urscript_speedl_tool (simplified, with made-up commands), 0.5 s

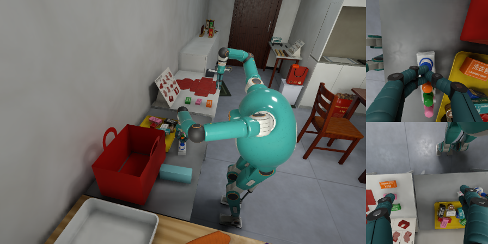R 298 595 1402, 0 100 0, -24 0 -97, 126, tips 0 -75 146, 12 74 147, -12 74 147. L 18 871 1037, 1 100 1, -99 1 15, 0, tips 0 4 142, 12 -5 144, -12 -5 144. Base. Camera 986, 2 57 82, 100 -3 0

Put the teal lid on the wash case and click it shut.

right: speedl(in_tool([0.000, 0.000, 0.000, 0.00, 0.00, 0.00]), a=5)
right: rq_move(0)
right: set_thumb([0.000, 0.000, 0.000])
right: set_index([0.000, 0.000, 0.000])
right: set_middle([0.000, 0.000, 0.000])
left: speedl(in_tool([0.001, -0.001, -0.016, 0.00, 0.00, 0.00]), a=5)
left: rq_move(248)
left: set_thumb([0.000, 0.019, 0.009])
left: set_index([0.000, -0.012, 0.007])
left: set_middle([0.000, -0.010, 0.006])
set_base([0.000, 0.000, 0.000])
